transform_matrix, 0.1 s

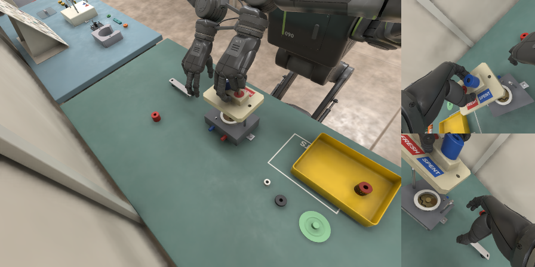R 472 -126 120, 0 -1 -100, 98 20 0, 81, tips 15 -2 125, 24 94 125, 6 94 126, -10 40 66, -22 39 59. L 496 26 204, 0 12 -99, -100 1 0, 32, tips 15 -23 124, 23 -70 125, 6 -70 125, -10 -43 56, -22 -42 51. Base. Camera 795 287 606, -31 -47 -83, -71 69 -13
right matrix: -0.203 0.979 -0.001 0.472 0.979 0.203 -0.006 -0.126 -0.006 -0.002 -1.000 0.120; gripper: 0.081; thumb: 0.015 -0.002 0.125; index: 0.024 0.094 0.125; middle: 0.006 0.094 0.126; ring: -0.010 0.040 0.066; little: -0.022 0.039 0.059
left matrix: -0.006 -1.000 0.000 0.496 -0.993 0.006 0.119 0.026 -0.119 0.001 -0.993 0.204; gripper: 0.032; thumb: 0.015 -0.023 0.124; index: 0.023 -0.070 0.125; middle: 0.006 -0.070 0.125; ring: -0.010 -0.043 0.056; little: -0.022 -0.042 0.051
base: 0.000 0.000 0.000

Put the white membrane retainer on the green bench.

right matrix: -0.262 0.965 -0.003 0.471 0.965 0.262 0.003 -0.087 0.003 -0.002 -1.000 0.126; thumb: 0.015 -0.001 0.125; index: 0.024 0.095 0.125; middle: 0.006 0.095 0.126; little: -0.021 0.039 0.059
left matrix: -0.006 -1.000 0.002 0.532 -0.993 0.006 0.118 0.066 -0.118 -0.001 -0.993 0.187; gripper: 0.017; thumb: 0.017 -0.050 0.115; index: 0.022 -0.056 0.121; middle: 0.006 -0.056 0.120; ring: -0.010 -0.042 0.056
